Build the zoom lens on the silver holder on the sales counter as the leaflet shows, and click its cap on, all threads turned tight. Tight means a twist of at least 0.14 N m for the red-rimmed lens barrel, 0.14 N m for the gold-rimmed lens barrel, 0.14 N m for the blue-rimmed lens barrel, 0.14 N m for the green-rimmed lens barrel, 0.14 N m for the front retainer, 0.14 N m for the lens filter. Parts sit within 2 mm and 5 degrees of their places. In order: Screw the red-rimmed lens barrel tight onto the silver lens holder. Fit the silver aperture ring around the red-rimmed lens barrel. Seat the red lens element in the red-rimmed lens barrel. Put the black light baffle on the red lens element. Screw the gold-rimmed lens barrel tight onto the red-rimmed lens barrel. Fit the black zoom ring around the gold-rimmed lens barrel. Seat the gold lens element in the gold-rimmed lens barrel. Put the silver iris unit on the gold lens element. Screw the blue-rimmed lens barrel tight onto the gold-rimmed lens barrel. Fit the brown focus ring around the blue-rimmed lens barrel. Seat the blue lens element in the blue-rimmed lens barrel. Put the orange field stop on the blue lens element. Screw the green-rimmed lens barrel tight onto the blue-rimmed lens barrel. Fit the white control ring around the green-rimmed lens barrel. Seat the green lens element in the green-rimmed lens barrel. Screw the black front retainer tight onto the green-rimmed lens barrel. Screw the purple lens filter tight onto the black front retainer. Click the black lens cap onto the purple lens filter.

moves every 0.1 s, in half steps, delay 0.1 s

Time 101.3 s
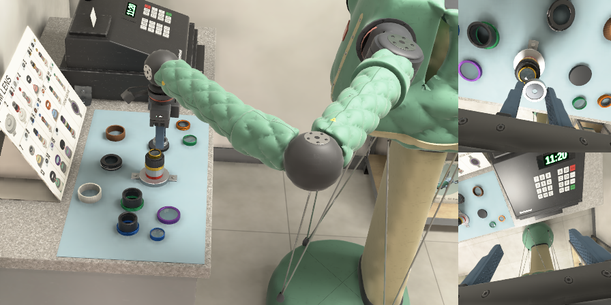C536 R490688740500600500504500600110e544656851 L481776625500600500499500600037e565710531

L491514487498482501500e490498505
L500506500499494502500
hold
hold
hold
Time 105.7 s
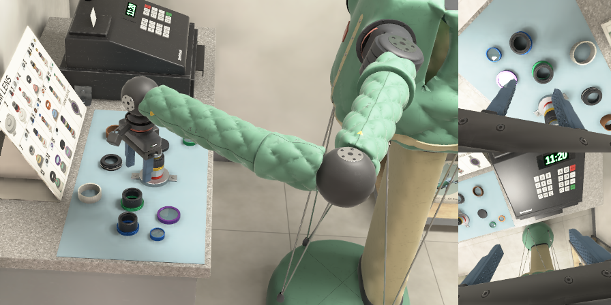C536 R490688739500600500504500600110e544657852 L470775589498600500434499575060e581713524

L487560431501464498500
L492556452498470499500
L496540472498478499500
L498520491500488500500
L502506501
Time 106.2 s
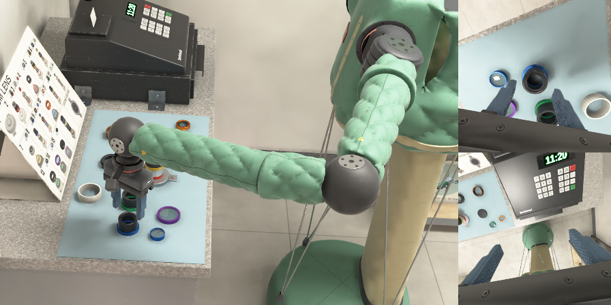C536 R490687739500600500504500600110e544657852 L467790573500600500415500552060e583717523

hold
hold
hold
hold
L501516502
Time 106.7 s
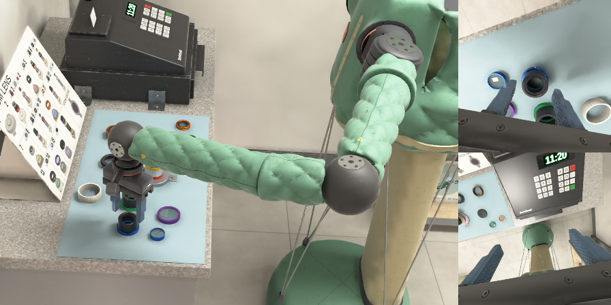C536 R490687740500600500504500600110e544657852 L467791573500600500414500551060e583717523

L501532502
L501536502
L502526501
L502514501
hold
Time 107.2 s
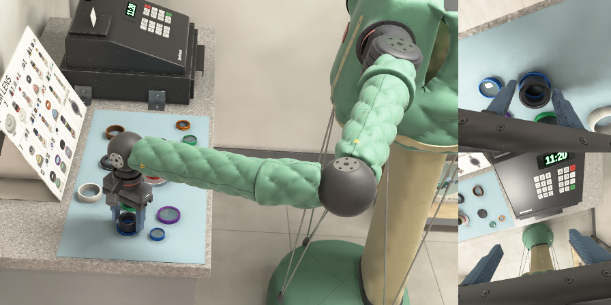C536 R490688740500600500504500600110e544657852 L467799573500600500414500551060e581719524

L503496503
hold
L501496502500500500482
hold
hold
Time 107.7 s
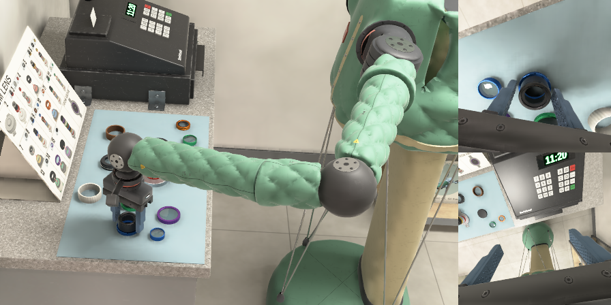C536 R490687740500600500504500600110e545657852 L466799573500600500414500551047e581719524

hold
hold
L504490501500498500495
L503480505500496500500e481490507
L505460518500488500500
L509442534498478499500
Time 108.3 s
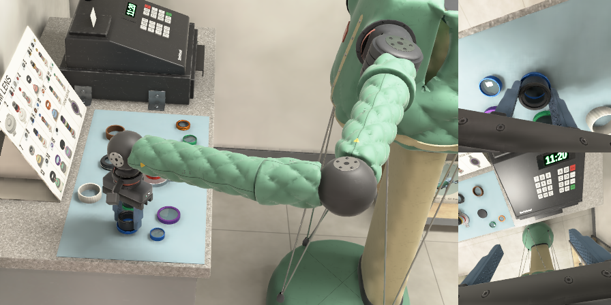C536 R490687739500600500504500600110e544657852 L466797573500600500413500549045e581718524

L516434557498470499500
L519430577500464500500
L523436590500462500500
L524442595500462500500e462480516
L523450597500462500500e457478518
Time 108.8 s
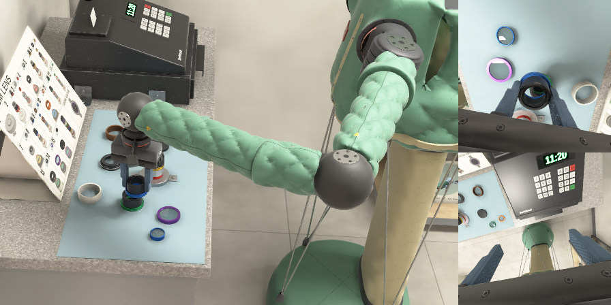C536 R490687740500600500504500600110e544656852 L471781591500600499402500521045e579715524

L523456597500460500500e454480520
L526464602502458501500e449482524
L526472602502456501500
L521490584500460500500
L516502565500466500500
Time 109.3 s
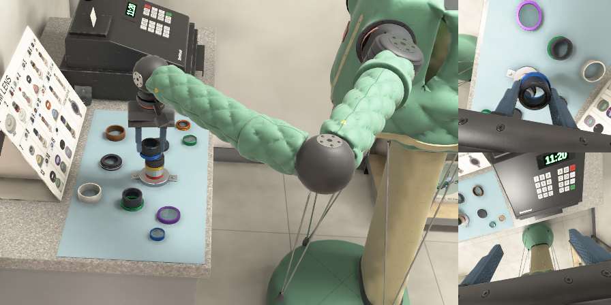C536 R490687740500600500504500600110e544656852 L477773616500600499401500483045e570710529

L510508536502478501500
L506508514502488501500
hold
L504498501
hold
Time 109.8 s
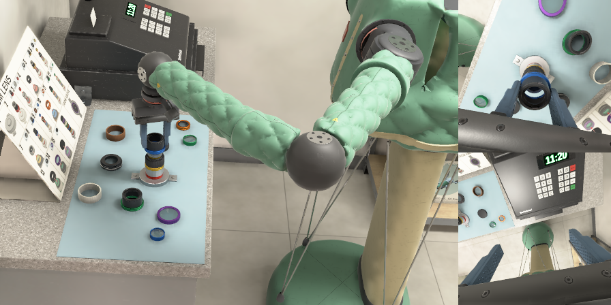C536 R490687739500600500504500600110e544656851 L478775622500600500405500469045e566710531

hold
hold
hold
L501498502
L502502501
L502504501
